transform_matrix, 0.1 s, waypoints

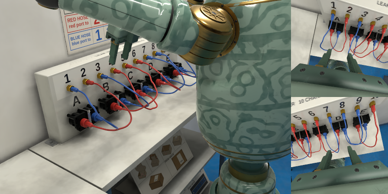R 398 -278 323, 39 0 -92, 0 -100 0, 50. L 394 144 322, 38 -1 -92, -1 -100 1, 50. Base. Camera -207 780 554, 57 -72 -40, -80 -60 -6
right matrix: 0.922 0.002 0.388 0.398 0.001 -1.000 0.003 -0.278 0.388 -0.002 -0.922 0.323; gripper: 0.050
left matrix: 0.924 -0.012 0.382 0.394 -0.009 -1.000 -0.010 0.144 0.382 0.005 -0.924 0.322; gripper: 0.050
base: 0.000 0.000 0.000

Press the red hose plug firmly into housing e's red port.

right matrix: 0.924 0.002 0.383 0.397 0.002 -1.000 0.000 -0.282 0.383 0.001 -0.924 0.323
left matrix: 0.926 -0.009 0.377 0.392 -0.008 -1.000 -0.004 0.147 0.377 0.001 -0.926 0.322
